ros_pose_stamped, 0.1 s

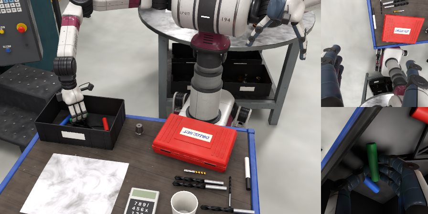R 573 -417 28, 7 6 -100, 51 86 9, 17, tips 0 -19 145, 23 17 147, 0 16 146, -23 18 146. L 490 292 455, 0 0 -100, 0 -100 0, 126, tips 0 76 145, 23 -74 147, 0 -74 147, -23 -74 147. Camera 1378 297 887, -72 -30 -62, -38 93 0
right_pose: {position: {x: 0.5730, y: -0.4166, z: 0.0278}, orientation: {x: 0.266, y: 0.963, z: 0.037, w: 0.026}}
right_gripper: {position: 0.0174}
right_thumb: {thumb_x: 0.0000, thumb_y: -0.0188, thumb_z: 0.1448}
right_index: {index_x: 0.0230, index_y: 0.0170, index_z: 0.1465}
right_middle: {middle_x: 0.0000, middle_y: 0.0164, middle_z: 0.1463}
right_ring: {ring_x: -0.0230, ring_y: 0.0176, ring_z: 0.1460}
left_pose: {position: {x: 0.4898, y: 0.2921, z: 0.4546}, orientation: {x: 1.000, y: 0.000, z: 0.000, w: 0.000}}
left_gripper: {position: 0.1261}
left_thumb: {thumb_x: 0.0000, thumb_y: 0.0757, thumb_z: 0.1449}
left_index: {index_x: 0.0230, index_y: -0.0741, index_z: 0.1465}
left_middle: {middle_x: 0.0000, middle_y: -0.0741, middle_z: 0.1465}
left_ring: {ring_x: -0.0230, ring_y: -0.0741, ring_z: 0.1465}

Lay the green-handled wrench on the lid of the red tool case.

right_pose: {position: {x: 0.5723, y: -0.4176, z: 0.0258}, orientation: {x: 0.266, y: 0.963, z: 0.036, w: 0.024}}
right_gripper: {position: 0.0102}
right_thumb: {thumb_x: 0.0000, thumb_y: -0.0168, thumb_z: 0.1448}
right_index: {index_x: 0.0230, index_y: 0.0121, index_z: 0.1465}
right_middle: {middle_x: 0.0000, middle_y: 0.0121, middle_z: 0.1464}
right_ring: {ring_x: -0.0230, ring_y: 0.0140, ring_z: 0.1460}
left_pose: {position: {x: 0.4901, y: 0.2917, z: 0.4550}, orientation: {x: 1.000, y: 0.000, z: 0.000, w: 0.000}}
